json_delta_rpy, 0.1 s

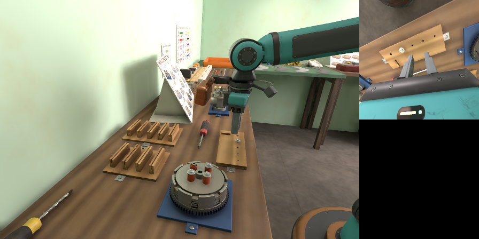R 578 114 86, 0 0 -100, 4 100 0, 28. Camera 532 744 371, 32 -86 -39, -93 -36 1

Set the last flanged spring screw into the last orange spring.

{"arm": {"position": {"x": -2.4, "y": -16.0, "z": -7.6}, "rotation": {"roll": 0.0, "pitch": -0.2, "yaw": 7.3}}}
